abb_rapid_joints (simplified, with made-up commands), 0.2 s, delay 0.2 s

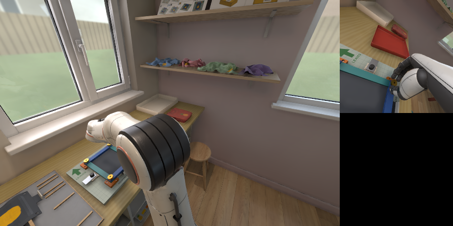R joints -2 8 111 -63 76 84, 561 -116 868, 0 0 -100, 10 -99 0, 23, tips 21 44 177, 34 87 178, 8 89 178, -14 57 94, -30 55 84. Torso joints 359. Base. Camera 8 95 1452, 64 -59 -49, -68 -73 0
MoveAbsJ [-1.7,7.9,111.1,-63.0,76.4,83.9], v10, fine, tool0;
g_MoveTo 23.4;
Set_thumb [21.5,43.5,176.9];
Set_index [33.8,87.3,178.5];
Set_middle [8.4,89.1,177.8];
Set_ring [-13.7,56.7,94.0];
Set_little [-30.3,55.3,84.4];
Set_torso [359.2];
Set_base [0.0,0.0,0.0];

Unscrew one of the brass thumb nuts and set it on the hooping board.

MoveAbsJ [-1.6,8.0,111.1,-63.0,76.3,83.8], v10, fine, tool0;
g_MoveTo 4.1;
Set_thumb [21.5,50.7,175.5];
Set_index [33.5,80.8,177.3];
Set_middle [9.1,85.2,177.3];
Set_ring [-13.8,57.2,92.6];
Set_little [-30.2,55.8,83.4];
Set_base [0.0,0.1,0.0];
